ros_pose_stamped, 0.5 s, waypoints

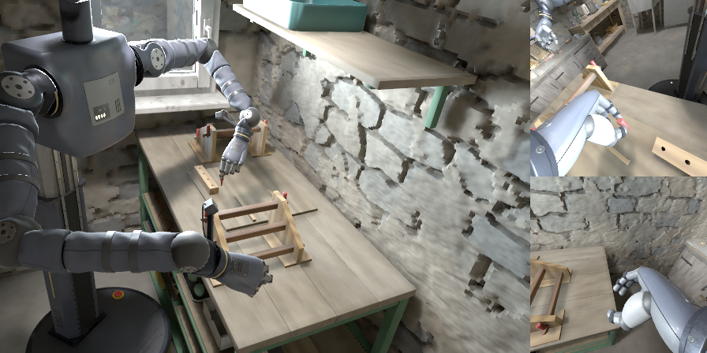R 631 -159 234, -18 52 -84, 94 33 0, 36, tips 15 21 124, 24 73 125, 7 72 125, -10 40 66, -21 39 60. L 307 344 137, -21 -4 -98, -21 98 1, 2, tips 15 -35 124, 16 -60 125, 6 -44 66, -10 -41 59, -21 -40 54. Base. Camera 875 -807 907, -29 81 -51, 91 40 12
right_pose: {position: {x: 0.6310, y: -0.1590, z: 0.2341}, orientation: {x: -0.552, y: -0.783, z: -0.166, w: 0.232}}
right_gripper: {position: 0.0363}
right_thumb: {thumb_x: 0.0150, thumb_y: 0.0212, thumb_z: 0.1240}
right_index: {index_x: 0.0236, index_y: 0.0727, index_z: 0.1251}
right_middle: {middle_x: 0.0066, middle_y: 0.0723, middle_z: 0.1250}
right_ring: {ring_x: -0.0096, ring_y: 0.0399, ring_z: 0.0661}
right_little: {little_x: -0.0214, little_y: 0.0390, little_z: 0.0600}
left_pose: {position: {x: 0.3068, y: 0.3438, z: 0.1368}, orientation: {x: 0.107, y: -0.989, z: 0.008, w: 0.105}}
left_gripper: {position: 0.0016}
left_thumb: {thumb_x: 0.0150, thumb_y: -0.0353, thumb_z: 0.1240}
left_index: {index_x: 0.0159, index_y: -0.0600, index_z: 0.1248}
left_middle: {middle_x: 0.0065, middle_y: -0.0438, middle_z: 0.0663}
left_ring: {ring_x: -0.0097, ring_y: -0.0408, ring_z: 0.0594}
left_little: {little_x: -0.0213, little_y: -0.0403, little_z: 0.0535}
base: {forward: 0.0000, left: 0.0000, turn_left: 0.000}

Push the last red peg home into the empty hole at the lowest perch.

right_pose: {position: {x: 0.6307, y: -0.1593, z: 0.2343}, orientation: {x: -0.552, y: -0.783, z: -0.166, w: 0.233}}
right_gripper: {position: 0.0368}
right_thumb: {thumb_x: 0.0151, thumb_y: 0.0206, thumb_z: 0.1240}
right_index: {index_x: 0.0236, index_y: 0.0736, index_z: 0.1252}
right_ring: {ring_x: -0.0097, ring_y: 0.0401, ring_z: 0.0656}
right_little: {little_x: -0.0212, little_y: 0.0389, little_z: 0.0600}
left_pose: {position: {x: 0.3066, y: 0.3433, z: 0.1372}, orientation: {x: 0.106, y: -0.989, z: 0.008, w: 0.104}}
left_gripper: {position: 0.0000}
left_thumb: {thumb_x: 0.0157, thumb_y: -0.0409, thumb_z: 0.1225}
left_index: {index_x: 0.0165, index_y: -0.0547, index_z: 0.1233}
left_middle: {middle_x: 0.0064, middle_y: -0.0438, middle_z: 0.0661}
left_ring: {ring_x: -0.0097, ring_y: -0.0410, ring_z: 0.0592}
left_little: {little_x: -0.0210, little_y: -0.0403, little_z: 0.0534}
base: {forward: 0.0000, left: 0.0000, turn_left: -0.182}
